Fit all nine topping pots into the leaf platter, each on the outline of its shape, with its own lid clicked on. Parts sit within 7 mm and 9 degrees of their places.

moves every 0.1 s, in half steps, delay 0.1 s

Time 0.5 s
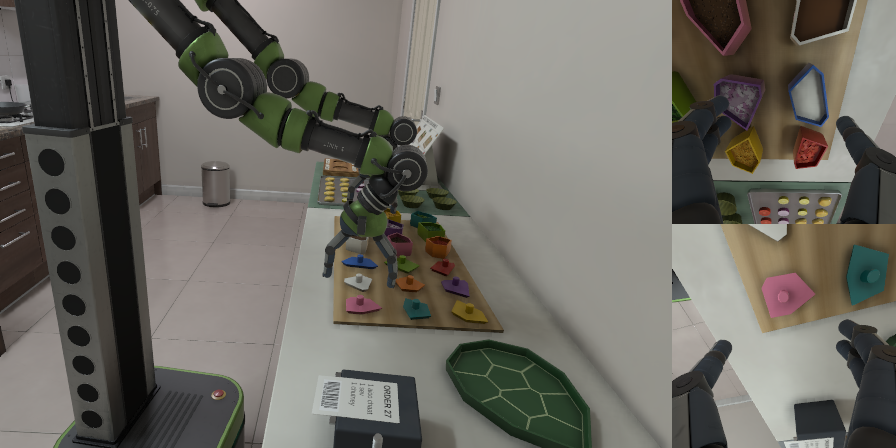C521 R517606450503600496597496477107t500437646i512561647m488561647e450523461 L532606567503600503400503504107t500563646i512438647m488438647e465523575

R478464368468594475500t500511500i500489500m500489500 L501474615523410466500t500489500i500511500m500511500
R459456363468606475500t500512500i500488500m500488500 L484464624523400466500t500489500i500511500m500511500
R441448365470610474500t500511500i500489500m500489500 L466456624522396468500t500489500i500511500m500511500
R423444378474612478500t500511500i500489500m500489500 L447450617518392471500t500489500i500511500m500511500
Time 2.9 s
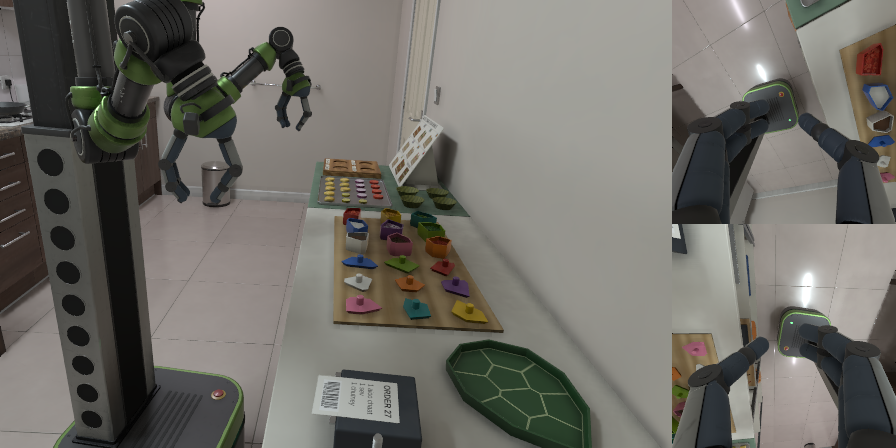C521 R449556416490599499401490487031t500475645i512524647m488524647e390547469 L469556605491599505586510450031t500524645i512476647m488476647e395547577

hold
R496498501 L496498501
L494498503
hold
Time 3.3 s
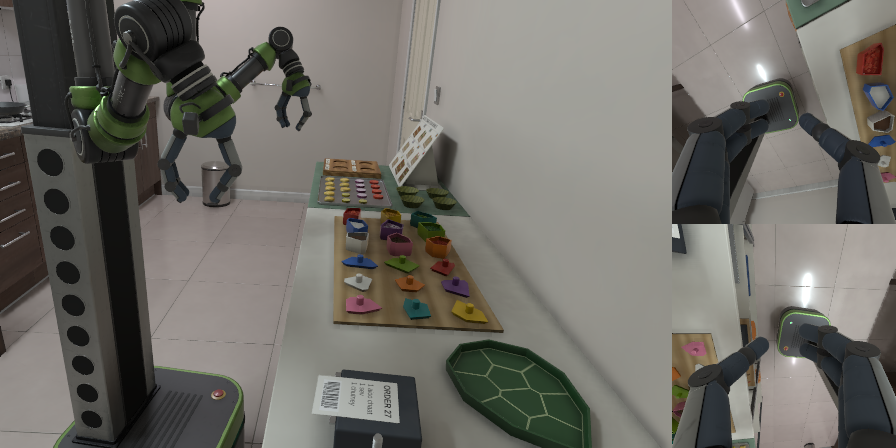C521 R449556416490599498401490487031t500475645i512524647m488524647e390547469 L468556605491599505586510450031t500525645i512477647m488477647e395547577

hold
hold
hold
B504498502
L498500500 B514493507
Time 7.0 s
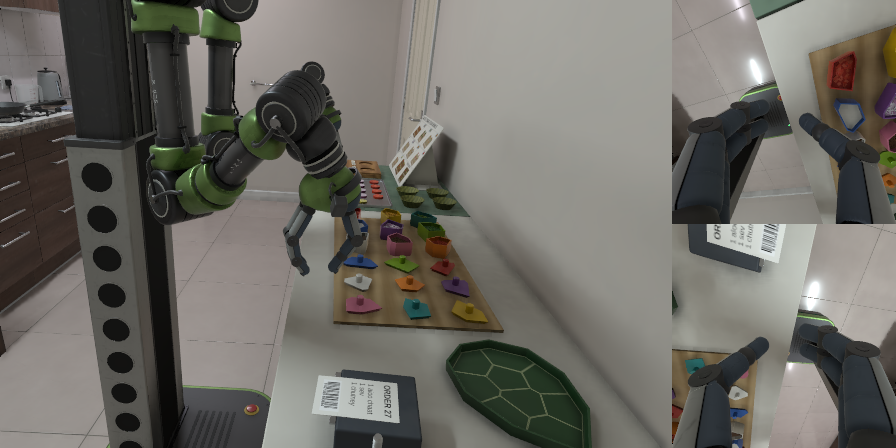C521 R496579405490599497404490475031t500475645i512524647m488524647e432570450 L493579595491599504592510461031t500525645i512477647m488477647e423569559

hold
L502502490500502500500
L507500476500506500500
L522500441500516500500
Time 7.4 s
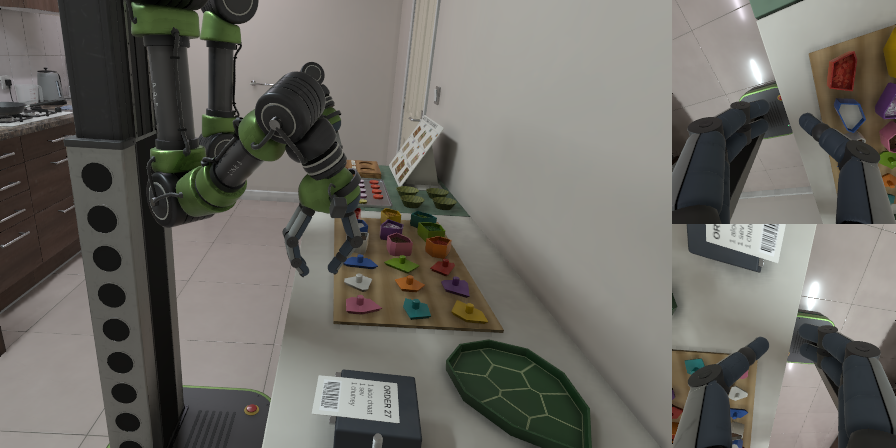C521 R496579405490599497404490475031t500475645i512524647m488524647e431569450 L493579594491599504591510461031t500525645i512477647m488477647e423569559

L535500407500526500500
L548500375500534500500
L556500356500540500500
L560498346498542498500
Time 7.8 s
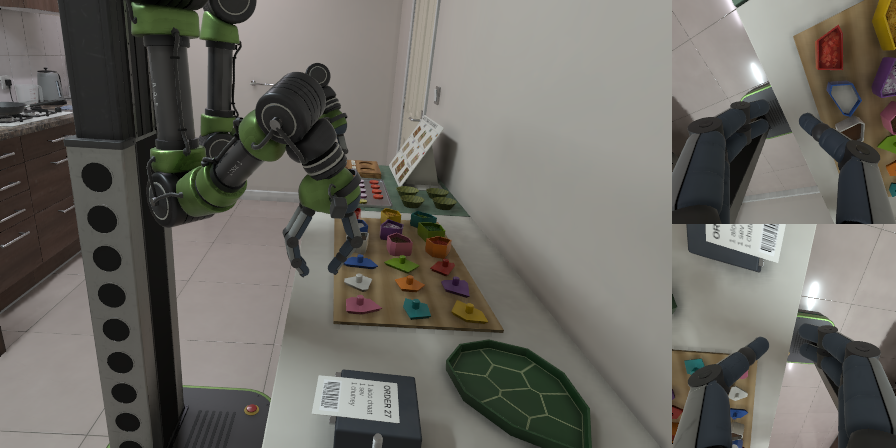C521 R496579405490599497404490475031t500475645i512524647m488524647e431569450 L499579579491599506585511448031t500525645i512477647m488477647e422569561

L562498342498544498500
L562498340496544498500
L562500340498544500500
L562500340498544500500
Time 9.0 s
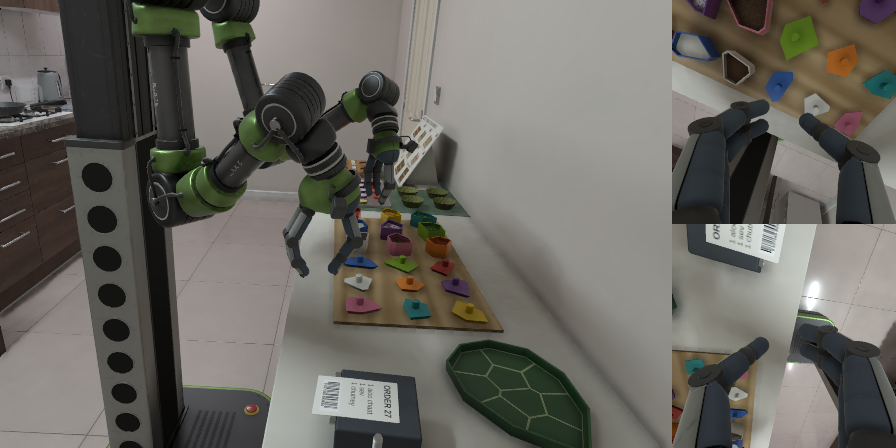C521 R496579405490599497404490475031t500475645i512524647m488524647e431569450 L531581501497599511526512404031t500525645i512477647m488477647e462562546

L562594344498544500500
L562608350496542498500
L558612358496540498500
L549608381496534498500
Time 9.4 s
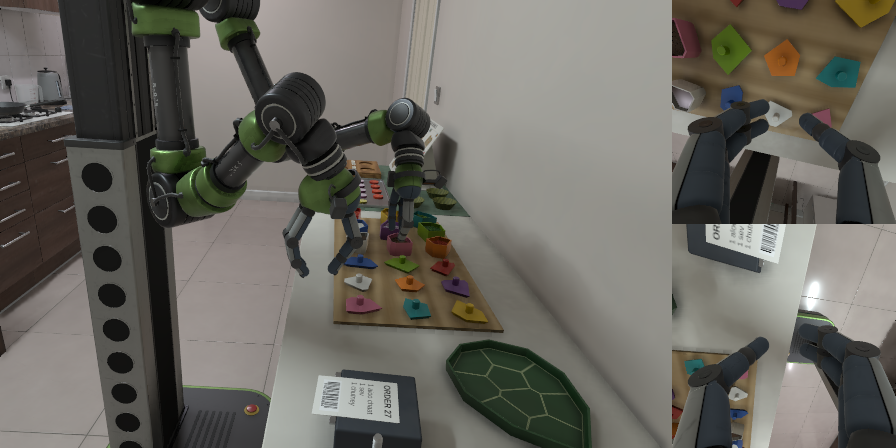C521 R496579405490599497404490475031t500475645i512524647m488524647e431569450 L542596475499599512502512401031t500525645i512477647m488477647e473553532

L535600407496526498500
L522576445496516498500
L511550474
L504524494
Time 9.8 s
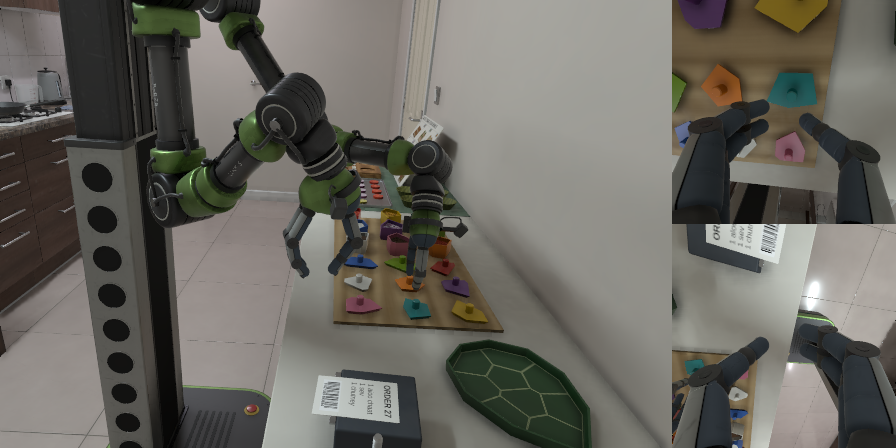C521 R496579405490599497404490475031t500475645i512524647m488524647e431569450 L548612460500599511488511401031t500525645i512477647m488477647e482543523

L500510500498502498500
L498500502
hold
L498498502
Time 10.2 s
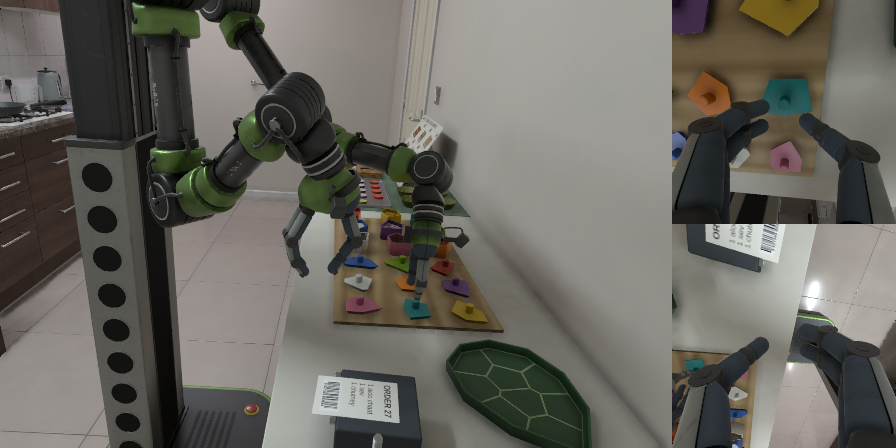C521 R496579405490599497404490475031t500475645i512524647m488524647e431569450 L548614459501599510487510401031t500525645i512477647m488477647e482543523

R498498502
hold
hold
L500498504
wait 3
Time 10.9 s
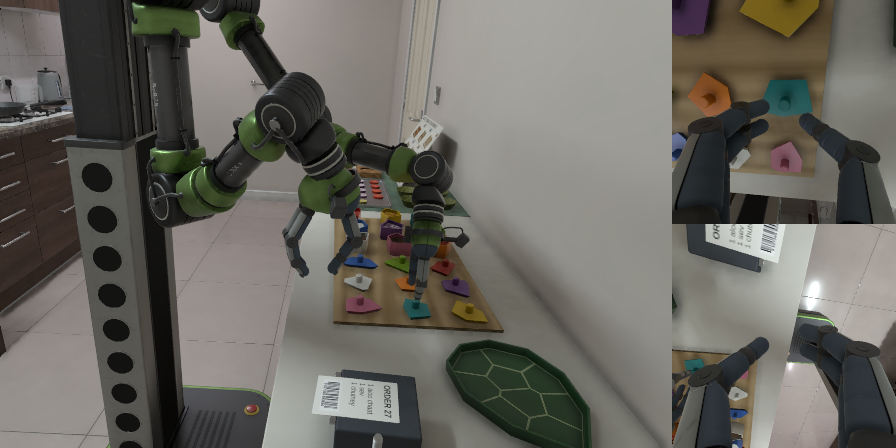C521 R496579405490599497404490475031t500475645i512524647m488524647e431569450 L548614459501599510487510401031t500525645i512477647m488477647e482542523

L498514502t500497500i500504500m500504500
L498532502t500495500i500505500m500505500
L498542502i500505500m500505500
L500540502t500495500i500506500m500505500
L498530502t500495500i500505500m500505500
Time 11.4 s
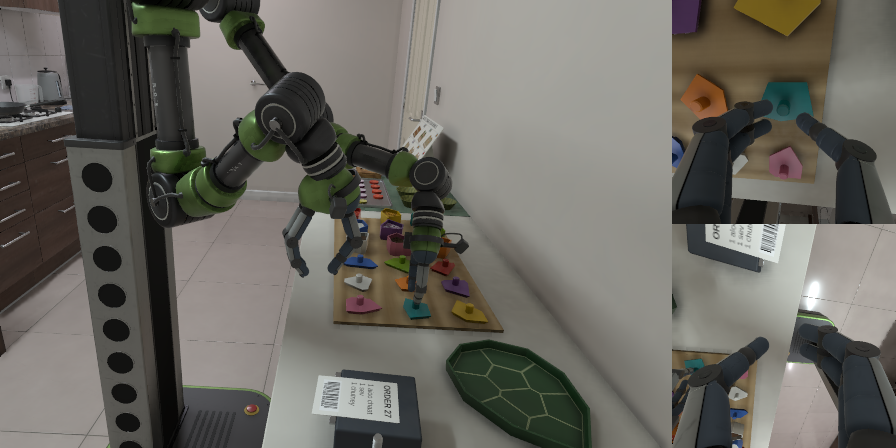C521 R496579405490599497404490475031t500475645i512524647m488524647e431569450 L548619459501599510487510401022t500520645i512481647m488481647e484540522

L498518502t500495500i500506500m500505500
Lt500495500i500506500m500506500
Lt500495500i500506500m500506500
Lt500495500i500506500m500506500
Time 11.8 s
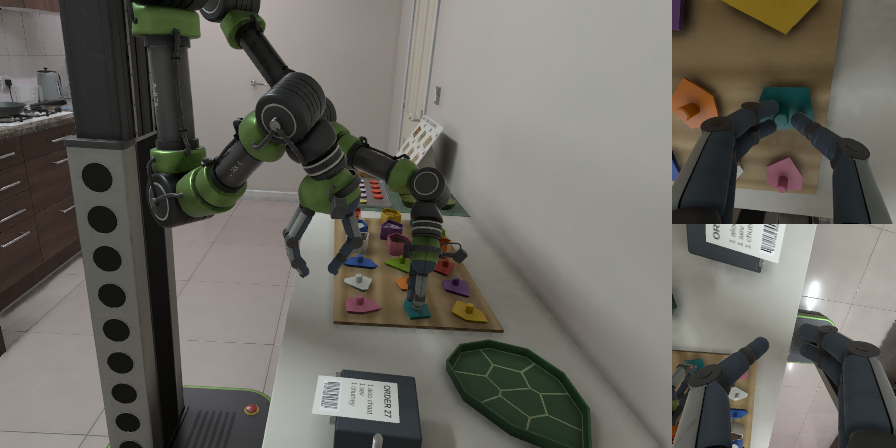C521 R496579405490599497404490475031t500475645i512524647m488524647e431569450 L549623459501599510487510401010t500515645i512488647m488487647e484539521

Lt500501500i500506500m500506500
Lt500497498i500503498m500503498
Lt500493497i500505497m500505497
Lt500488495i500506496m500506496
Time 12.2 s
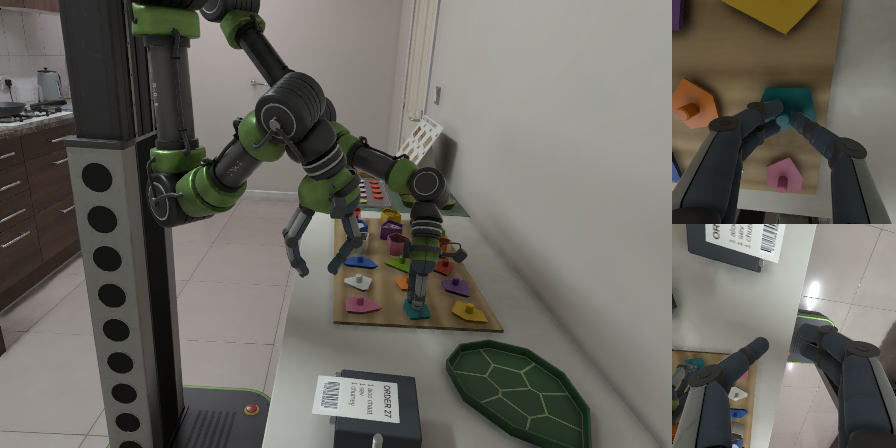C521 R496579405490599497404490475031t500475645i512524647m488524647e431569450 L548623459501599510487510401007t500515645i512491647m488490647e484539521

hold
Lt500491496
hold
R500498506500496500500 L498496502m500507497
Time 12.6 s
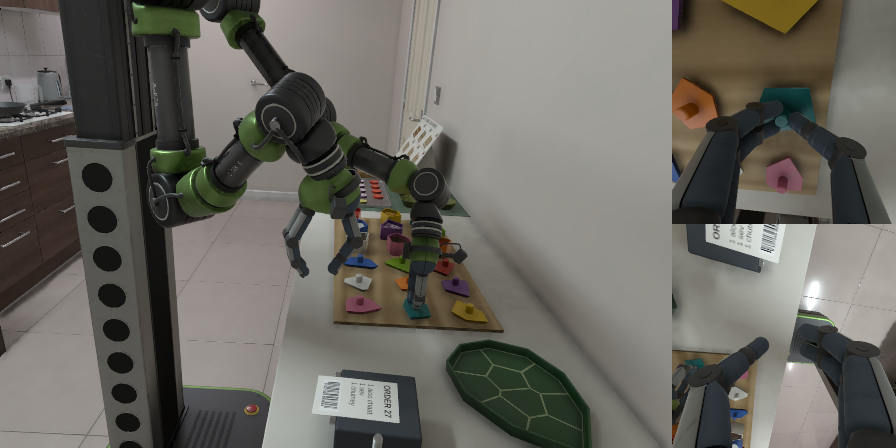C521 R496579405490599497404490475031t500475645i512524647m488524647e431569450 L548623459501599510487510401005t500512645i512490646m488489646e484539521

R504498510500490500500 L498490502
R515498522496472494500 L498478504
R529498539490446488500 L498460508500502498500
R542498557481420479500 L501442520500508498500
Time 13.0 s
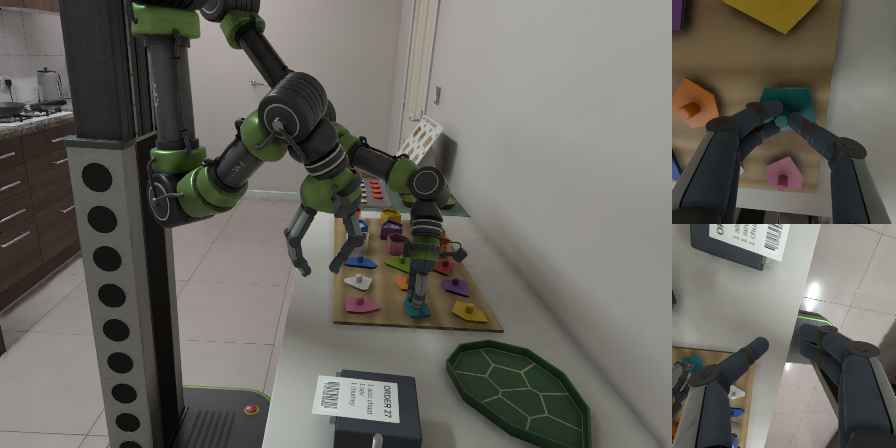C521 R498579407492600495406491467031t500475645i512524647m488524647e431570451 L548621459501599510487510401005t500512645i512490646m488490646e483541522

R550498571475402473500 L505426538500518500500
R556500576469392467500 L510422562500530500500
R558500578463388463500 L514424586500542500500
R560502578459388463500 L517440604500552496500
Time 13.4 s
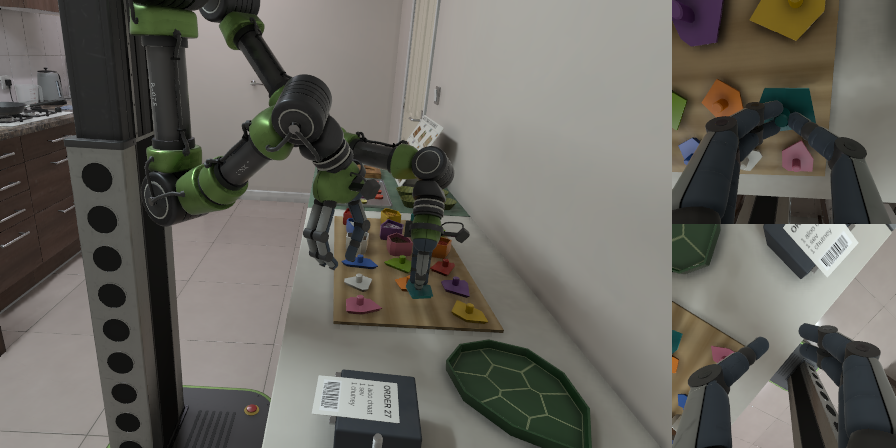C521 R507579418513597482437494423031t500475645i512524647m488524647e426570454 L550609466503599510476510404005t500512644i512490646m488490646e481546528

R558502578455388463500 L519458616498560490500
R560502576451390465500 L519476624495564482500
R560502576449392469500 L518490628493564474500
R560502574445396474500 L516496628495564468500
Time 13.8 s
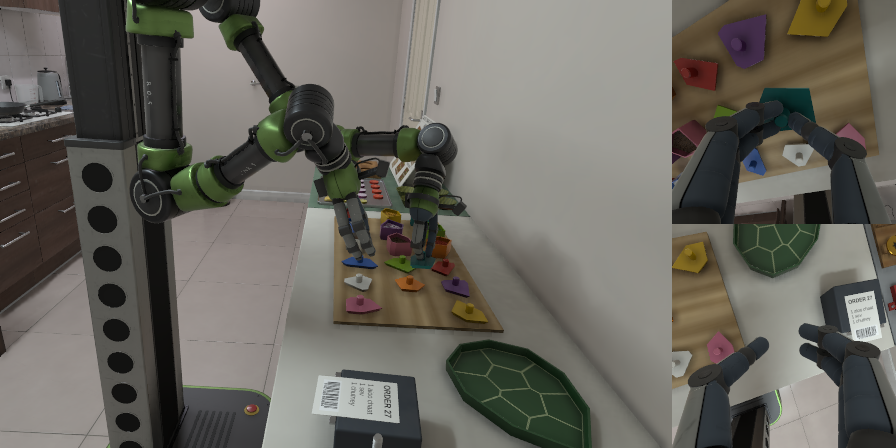C521 R518579430547585476492477403031t500475645i512524647m488524647e421569456 L554603484513599505446511417005t500512644i512490646m488489646e479552538

R560504574443400476500 L516500628497564462500
R562502572439402480500 L518502626503562458500
R564502570437404482500 L518502626507560456500
R566502570436406486500 L518502626515560458500
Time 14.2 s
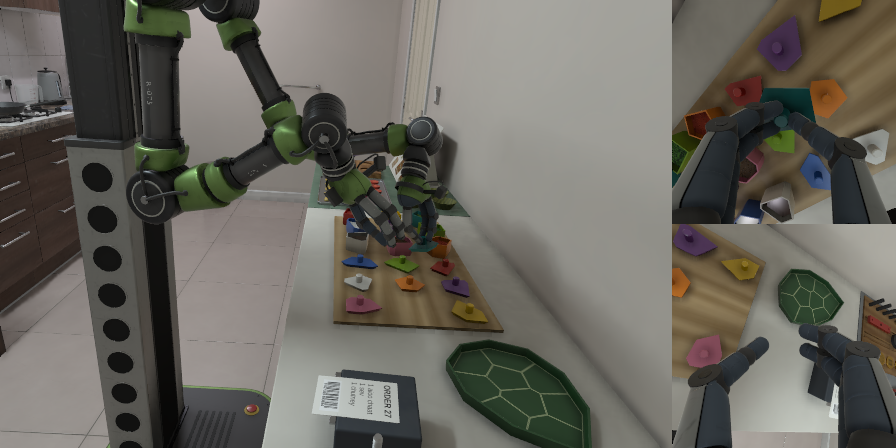C521 R529580442569571484539445426031t500475645i512524647m488524647e423569454 L557603505535594495423525441005t500512644i512490646m488490646e470559549

R566502570434408490500 L518502626523558461500
R566500570432410492500 L519502624529556465500
R568500568430412494500 L521502623533554471500
R568498568430412498500 L523500621537554477500
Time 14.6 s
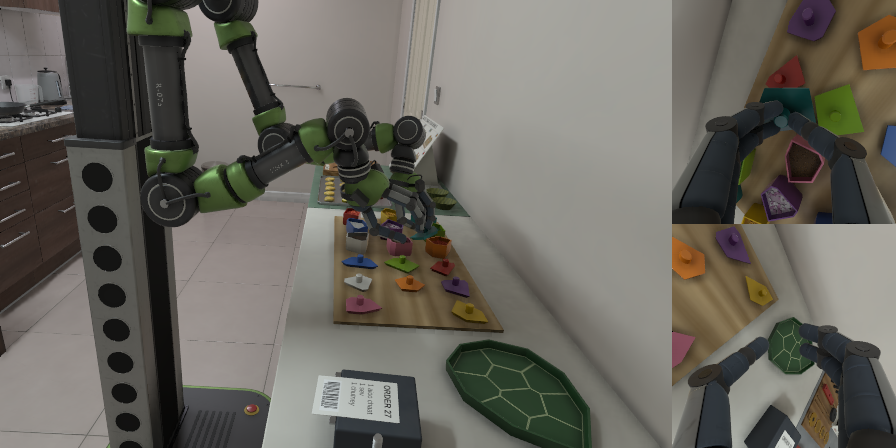C521 R541580454578562498560423479031t500475645i512524647m488524647e432570453 L561603526552585490417548472005t500512644i512490646m488490646e464563556

R570498568430412502500 L521500621542554483500
R570502570428412506500 L523500621544552489500
R572510570428412510500 L525498623546552495500
R572530570430408518500 L525498623546552501500
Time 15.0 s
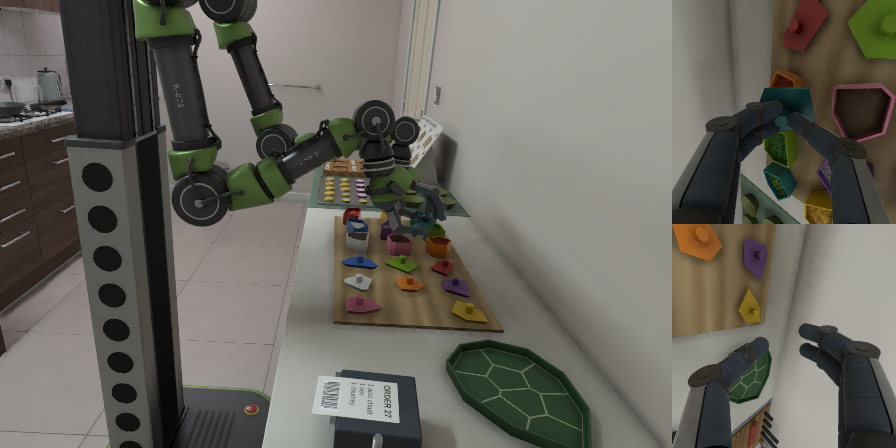C521 R553580465575565511556428542031t500475645i512524647m488524647e445568456 L565603546557581492419558510005t500512644i512490646m488490646e463563560

R574556570433406526500 L527496623546552509500
R576580570435402534500 L527496621542554517500
R576594570437400540500 L529494621539556523500
R570594564447406545500 L529494617533554529500
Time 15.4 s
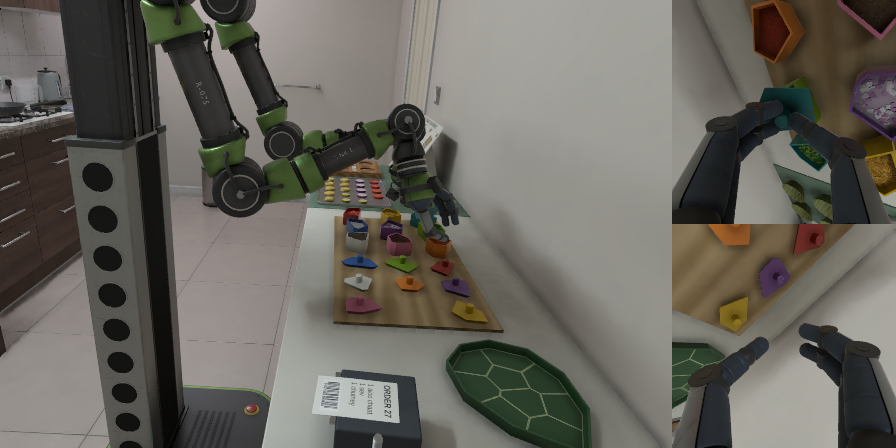C521 R564589476559579519532456584031t500475645i512524647m488524647e458565460 L569603564553585495425549543005t500512644i512490646m488490646e468561562

R560586554458418555500 L527494611527552533500
R549576545468432559500 L527494599521548539500
R539566533476448555500 L524494585511542548500
R527560523483462548500 L522494569503536552500
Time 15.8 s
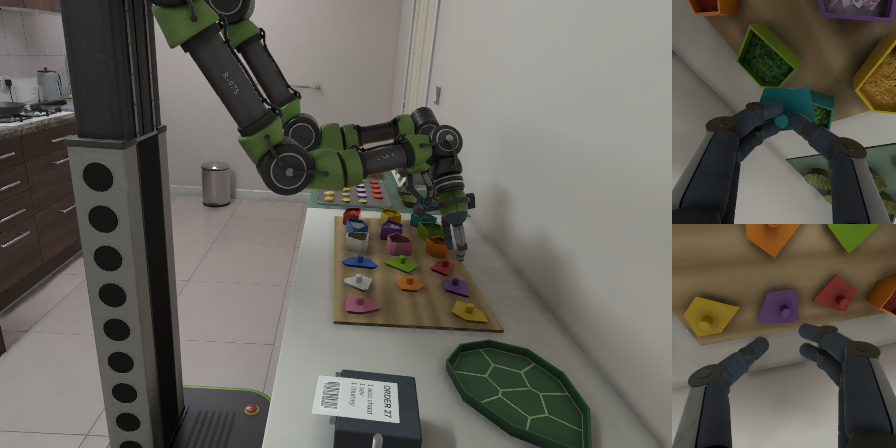C521 R576606486518597515491486599031t500475645i512524647m488524647e484550470 L574603585531595495437524574005t500512644i512490646m488490646e484552568

R514546514491476532500 L513492550499526544500
R504532506 L507492532499516530500
R496516500498494506500 L498492516498508516500
L496494504
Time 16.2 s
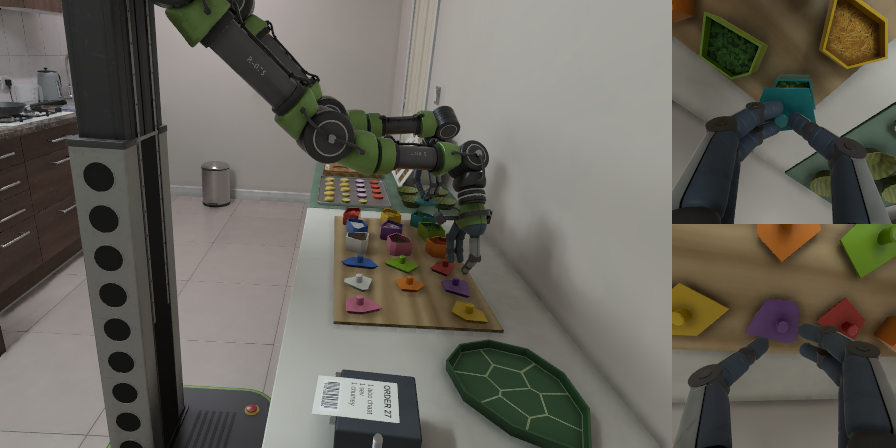C521 R579614489498599510479489597031t500475645i512524647m488524647e494539474 L577603593507599492444510583005t500512644i512490646m488490646e496541572

hold
hold
hold
hold
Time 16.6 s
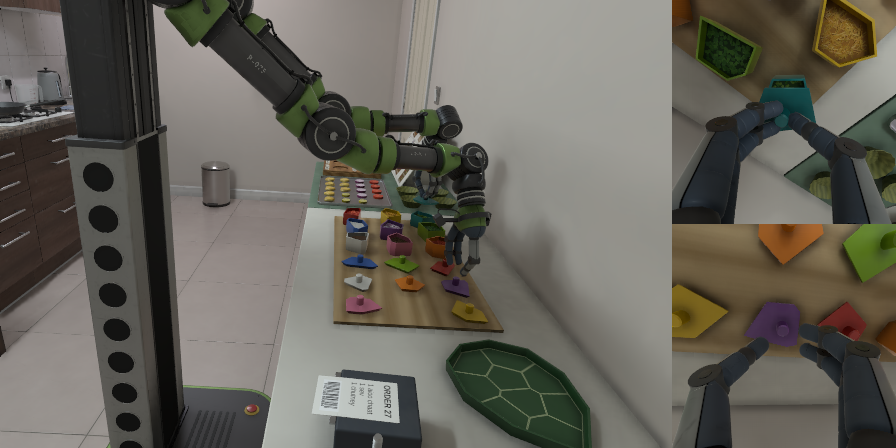C521 R578614489497599510478490597031t500475645i512524647m488524647e494539474 L577602594505600492445510583005t500512644i512490646m488490646e497540572

hold
L498496496
R498496496 L496496494
hold
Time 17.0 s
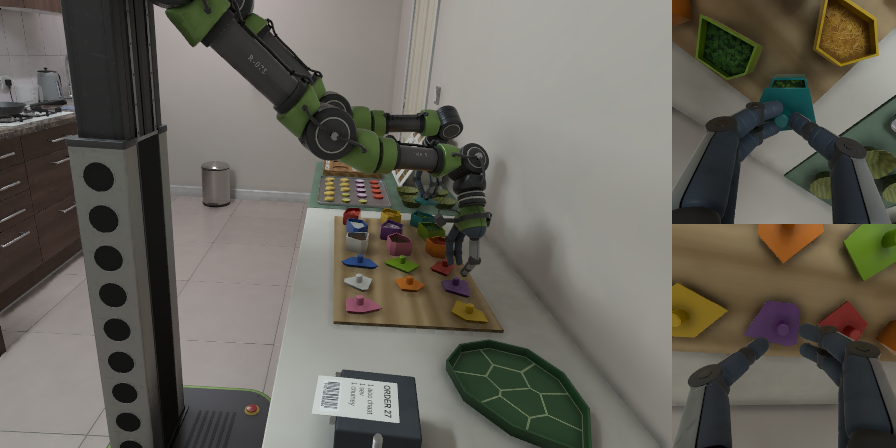C521 R578614489497599510478490597031t500475645i512524647m488524647e494539474 L577602594506600492445510583005t500512644i512490646m488490646e497540572

L498498496
hold
hold
hold
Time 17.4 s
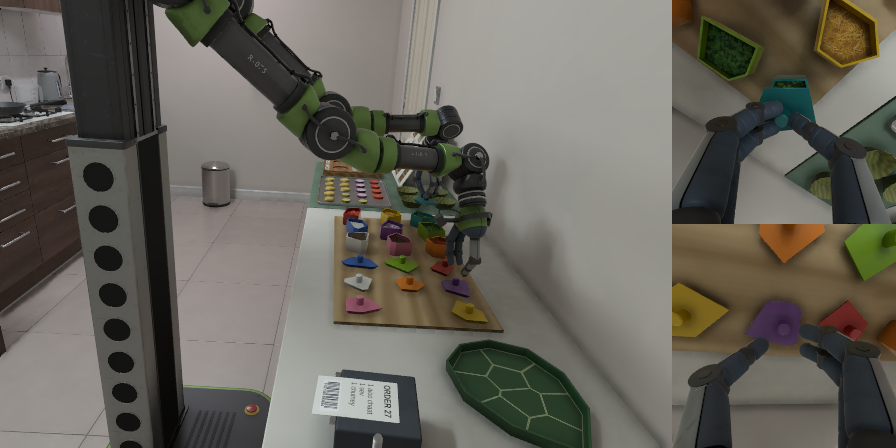C521 R578614488497599510478490597031t500475645i512524647m488524647e495539474 L577603593505600492445510583005t500512644i512490646m488490646e497540572

R494516498t500502500i500497500m500497500 L496510500
R492532498t500505500i500495500m500495500 L494526500
R494542498i500495500m500495500 L494540500
R496538498t500505500i500495500m500495500 L496544500
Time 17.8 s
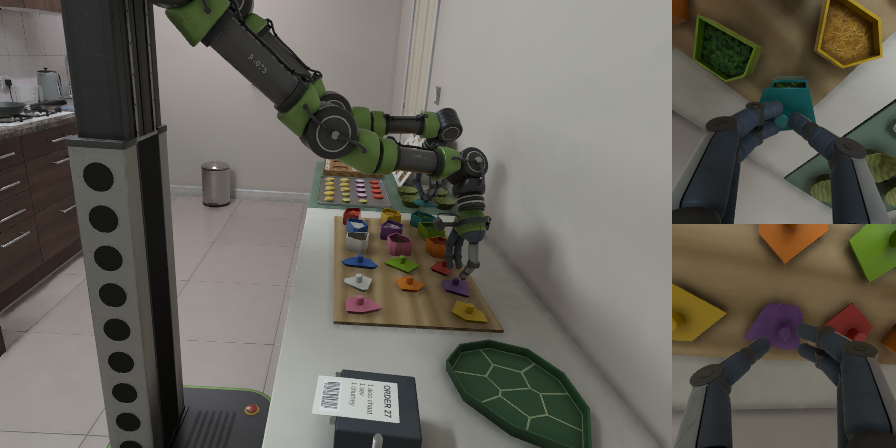C521 R578618488497599510478490597024t500479645i512520647m488520647e496538474 L577606593505600492445510583005t500512644i512490646m488490646e497540572

R496528498t500505500i500495500m500495500 L498540500
R496518498t500505500i500495500m500495500 L498536498
Rt500505500i500495500m500495500 L498530498
Rt500505500i500494500m500494500 L496526498
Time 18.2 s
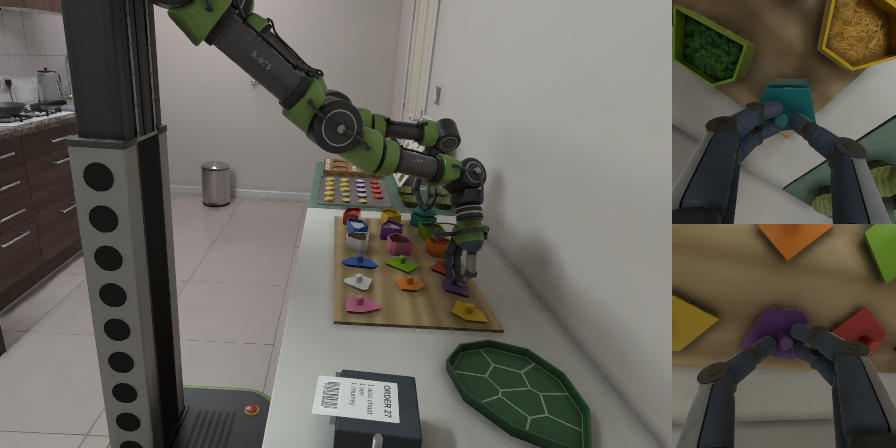C521 R578623489497599510478490597013t500485645i512515647m488515647e498535475 L577613594505600492445510583005t500512644i512490646m488490646e499539572

Rt500505500i500494500m500494500 L496522498
Rt500505500i500494500m500494500 L496520498
Rt500501499i500498499m500499499 L496520498
Rt500504498i500496498m500497498
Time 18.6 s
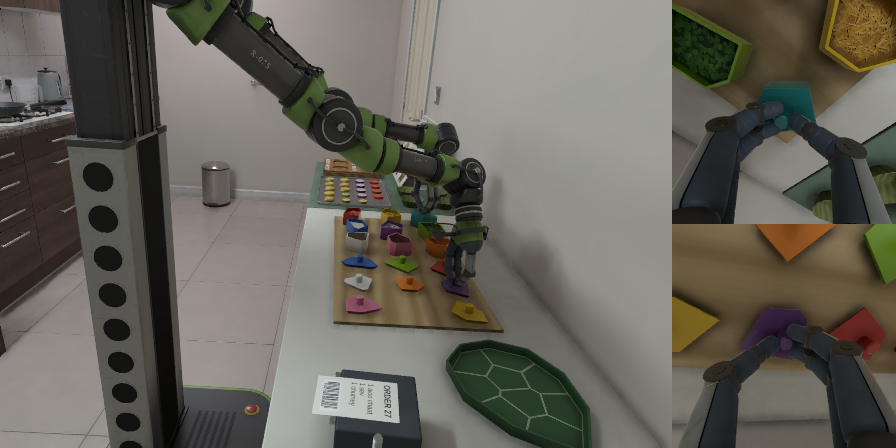C521 R578622488498599510478490597007t500487646i512512648m488510647e498535475 L577615594506600492445510583004t500512644i512491646m488490646e500537573

Rt500508496i500493496m500494497
Rt500511495i500492496m500493497 Lt500493499i500507498m500507498
Rt500510496i500492497 L494514498
hold
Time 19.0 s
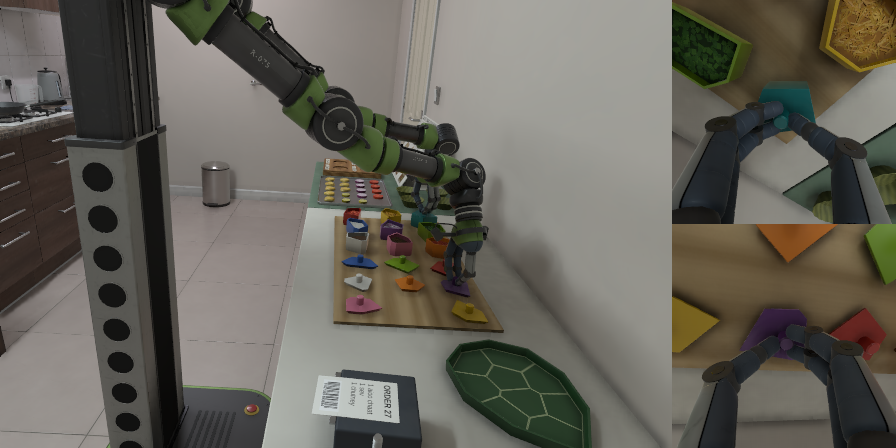C521 R578623488498599510478490597005t500488645i512511646m488509646e498535475 L577615594506600492445510583004t500512644i512491646m488490646e500537573

Lt500492497
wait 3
R498500500
hold
hold
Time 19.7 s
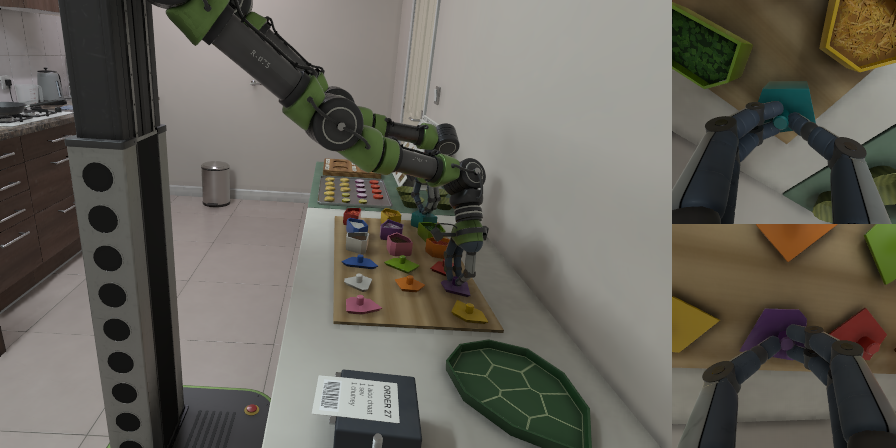C521 R578623488498599510478490597005t500488645i512511647m488509646e498535475 L577615594506600492445510583004t500511644i512491646m488490646e500537573

hold
R500486500 L494508498t500496499i500503499m500503499
R498470502502502498500 L494502498t500500501i500501500m500501500
R494440510502514498500 Lt500502500i500499500m500499500
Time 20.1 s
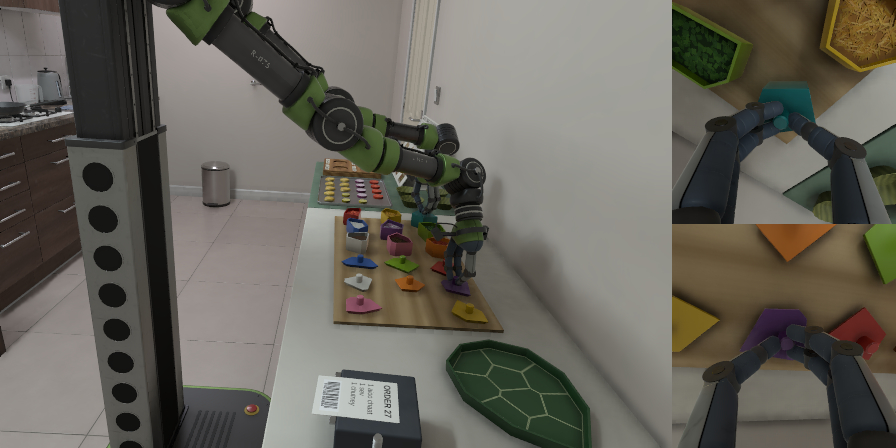C521 R578621489498599510479490597005t500488645i512511647m488509646e497536475 L577615594506600492445510583005t500512644i512490646m488489646e500537573

R487416520504528494500 Lt500503500i500497500m500497500
R475404541508554486500 L494502498t500504500i500496500m500496500
R464412557515580476500 L494498498t500509500i500490500m500490500
R456438573527598467500 L494488498t500514501i500487500m500488500
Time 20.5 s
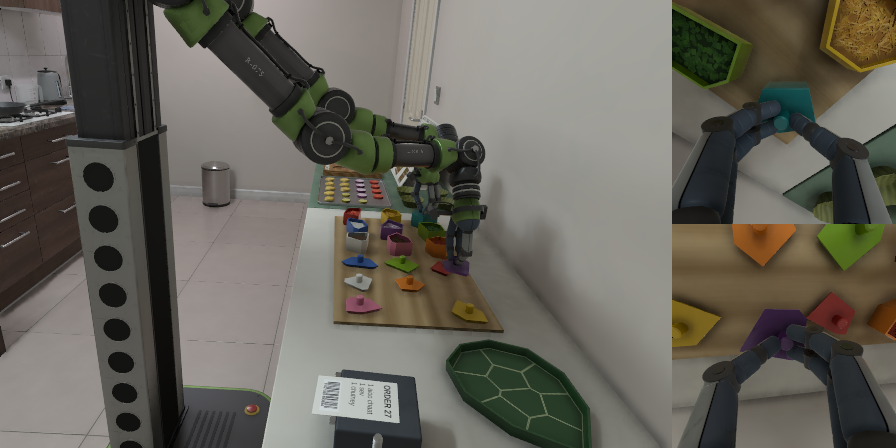C521 R576607494509599514503486599005t500489645i512511647m488509646e490544475 L577615594506600492445510583012t500514644i512486646m488485646e500538572

R452466579537608465500 L492472498t500516502i500490501m500491501
R452488583545612471500 L480444503500502500500i500495501
R454498585549612481500 L466422505500504500500t500501501
R456500587552610495500 L450428509500508500500t500497500
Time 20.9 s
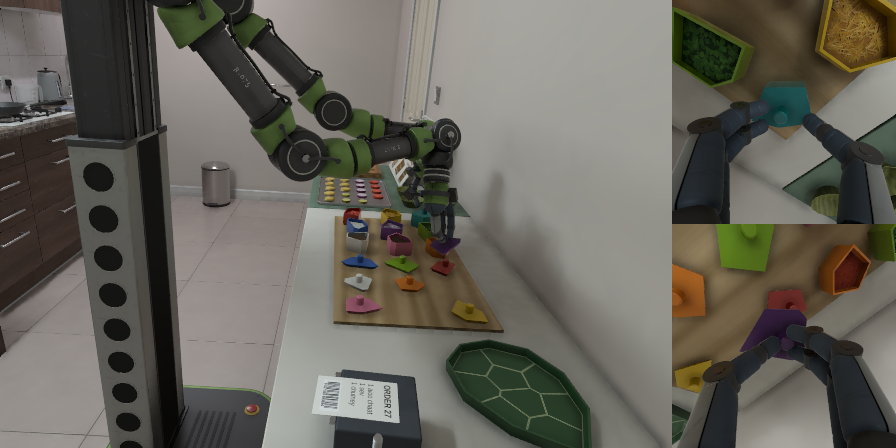C521 R569603509538590521554460574005t500489645i512511647m488509646e478552475 L575608594506600492446510583035t500529646i512476647m488476647e495542572

R458500587550610509500 L440448510500508500500t500496500
R460500589547608523500 L432472512500510500500
R463500591541608533500 L428486514500510500500
R467498593529610545500t500508497i500491496 L426494516500512500500
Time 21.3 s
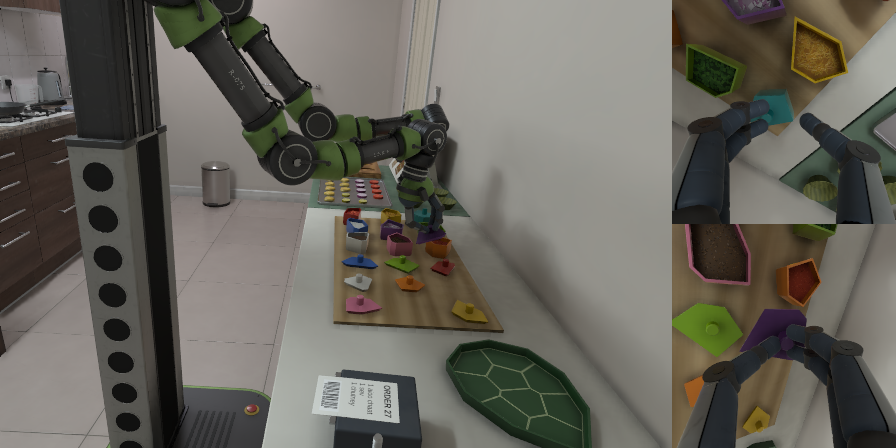C521 R563603523544588518587453516005t500489645i512511647m488509646e477553477 L565602596506599492450510586032t500525646i512476647m488476647e485551572

R467496593518612554500 L424496516500512500500
R469494595506614558500 L422498516500512502500
R469494595498616556500 L422498514500510502500
R469496595495618544500 L426498514500510500500
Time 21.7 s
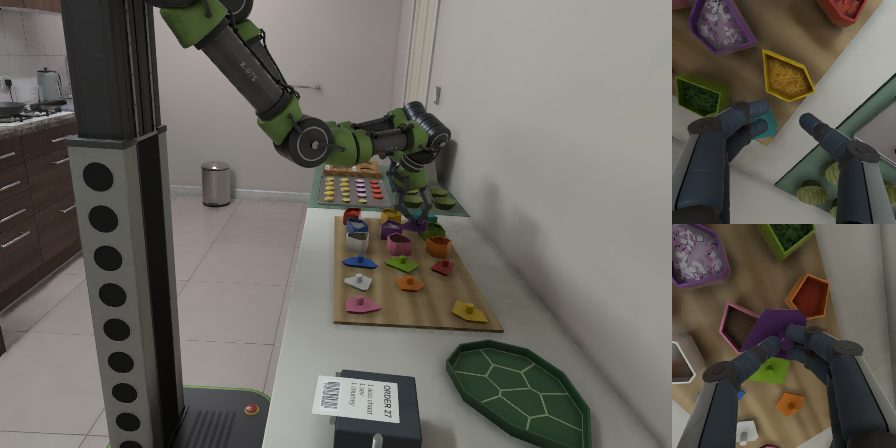C521 R558603539522597502587481455005t500488645i512511646m488509646e486542486 L552601599505599491456510589031t500525646i512476647m488476647e473558572

R467496593497618532500 L428498512500510500500
R465496591499618518500 L434498512500510500500
R464496589500616508500 L440498510500508500500
R466498583502612504500 L454498507500508500500
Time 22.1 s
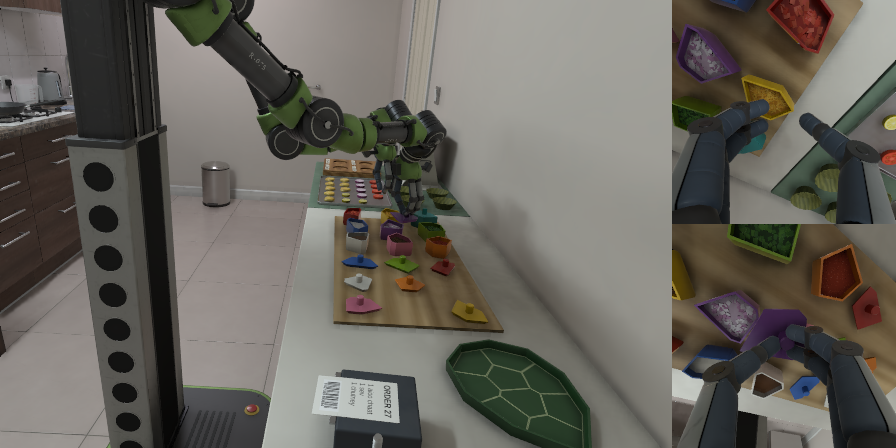C521 R553602554505599490542488410005t500488645i512511646m488509646e486537494 L542601601505599491461510592031t500525646i512476647m488476647e463563571

R470500575504600500500 L466500505
R480498557504576498500 L478500503
R487498538502550498500 L486500500
R493498518502526498500
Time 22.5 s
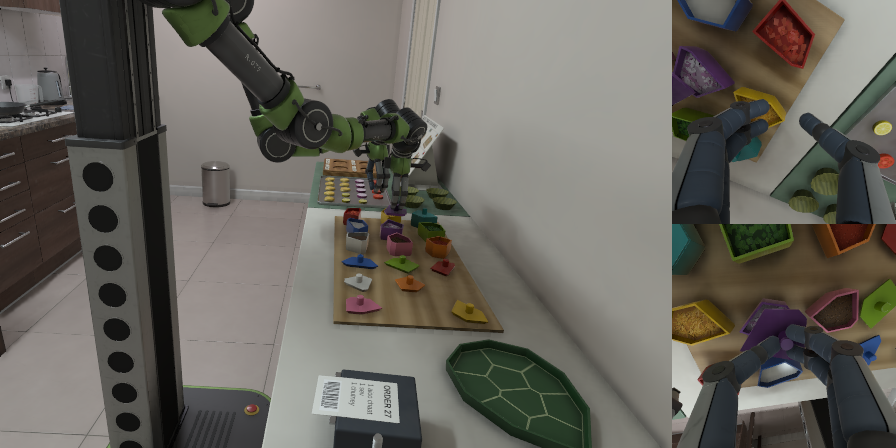C521 R549602564500599489496489401005t500488645i512511646m488509646e482539497 L537602602505599490463511592031t500525646i512476647m488476647e459564571

L496498498
R496500500
hold
hold
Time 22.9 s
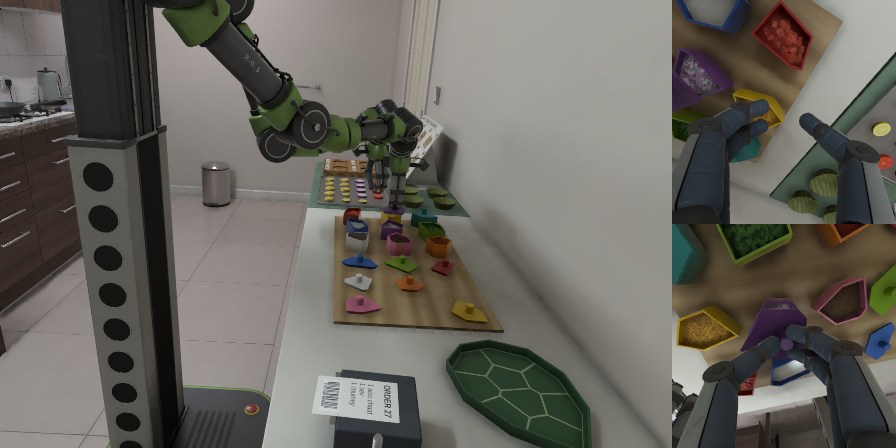C521 R549603565500599490491490401005t500488645i512511646m488509646e481540497 L537602602504599491463510592031t500525646i512476647m488476647e459565571

hold
hold
hold
R496498494
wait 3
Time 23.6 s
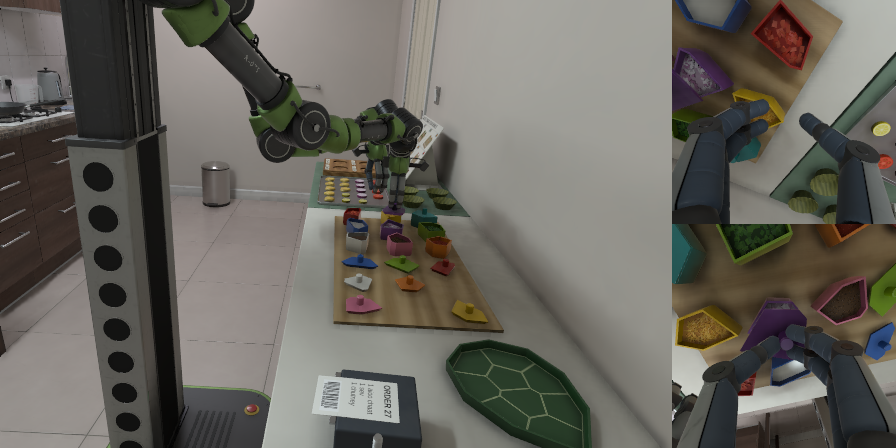C521 R548603565500599490491490401005t500488645i512511646m488509646e481540497 L537602602504599491463510592031t500525646i512476647m488476647e459565571

hold
R498510500
R498524500498500498500
R498538500
R498542498
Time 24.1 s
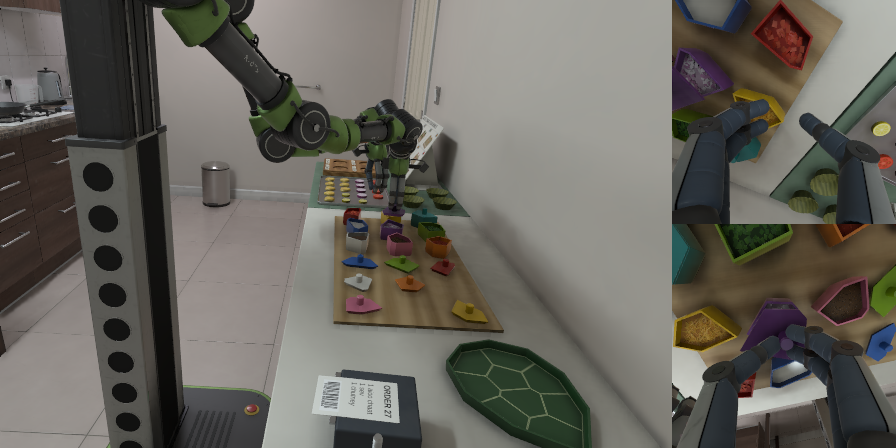C521 R549605565500599489491489401005t500488645i512511646m488509646e481539498 L537602602504599491463510592031t500525646i512476647m488476647e459565571

R498542498
R498536498500500498500
R496530498
R496526498
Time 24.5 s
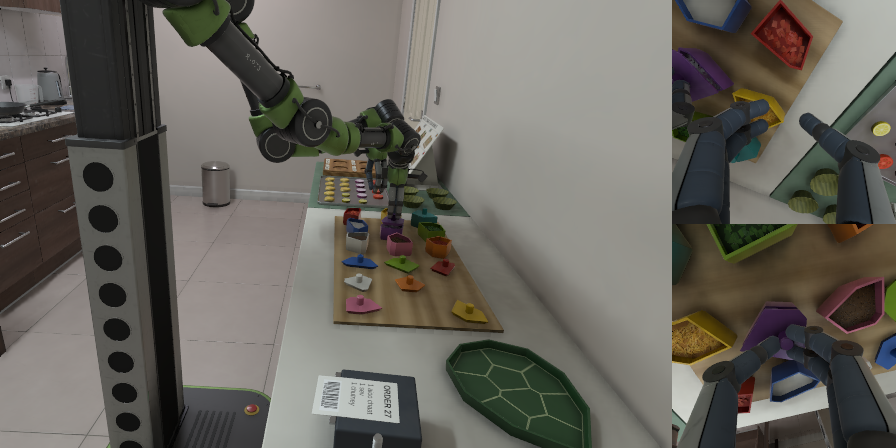C521 R549612565500599489491489401005t500488645i512511646m488509646e482538499 L537602602504599491463510592031t500525646i512476647m488476647e459565571

R496526498
R498522498
R496522496
hold
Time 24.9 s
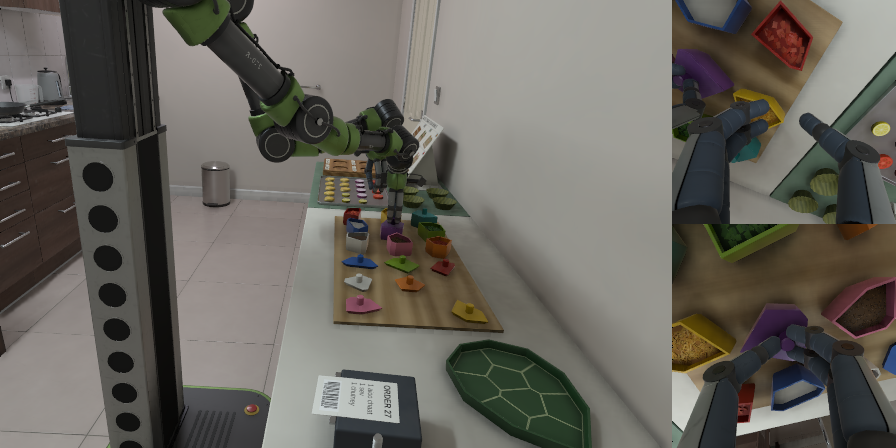C521 R549615566501599489491489401004t500490644i512511646m488510646e483536500 L537601602505599491463510592031t500525646i512476647m488476647e459564571

hold
hold
hold
hold
